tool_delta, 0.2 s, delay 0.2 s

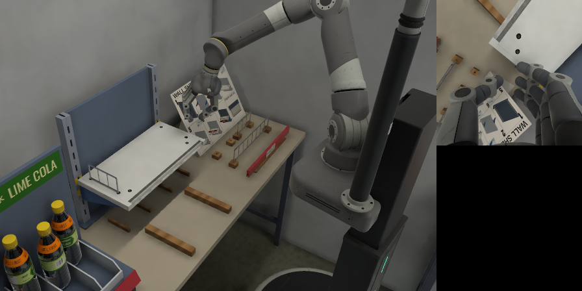R -54 875 1405, -27 96 -3, -96 -27 -11, 22, tips 0 -23 176, 30 22 178, 0 22 178, -30 22 178. Base. Camera 1159, 2 59 81, 100 -3 0

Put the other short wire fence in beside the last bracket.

R431428507501495521499t500500500i500500500m500499500r500500500 B500500500
